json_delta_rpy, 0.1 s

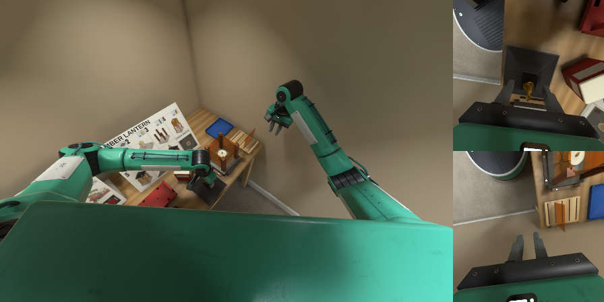R 608 -194 252, -1 -1 -100, 58 81 -1, 22. L 403 120 88, 1 0 -100, 58 81 0, 60. Base. Camera 126 4 802, 54 3 -84, 6 -100 0

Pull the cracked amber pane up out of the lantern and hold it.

{"left": {"position": {"x": 1.1, "y": -0.5, "z": 21.0}}}
